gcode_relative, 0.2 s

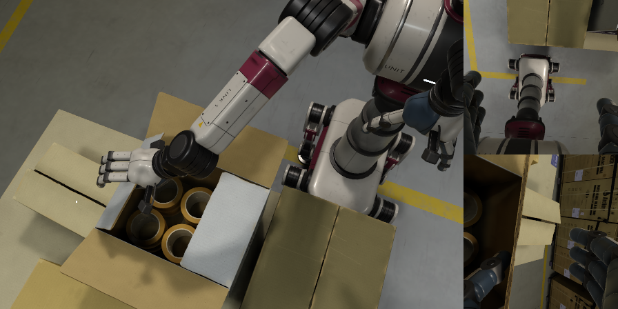R 625 -564 370, 23 -69 -69, 22 -65 73, 66, tips 0 -43 145, 23 41 146, 0 41 146, -23 41 146. L 387 -44 515, 0 0 -100, 0 -100 0, 126, tips 0 76 145, 23 -74 147, 0 -74 147, -23 -74 147. Camera 805 -236 1196, -36 -14 -92, -38 93 0

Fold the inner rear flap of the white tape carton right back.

T1 G91 G1 X0.2 Y-39.8 Z15.6 A0.6 B0.2 C1.8 S65.6
T2 G91 G1 X0.0 Y-0.1 Z0.0
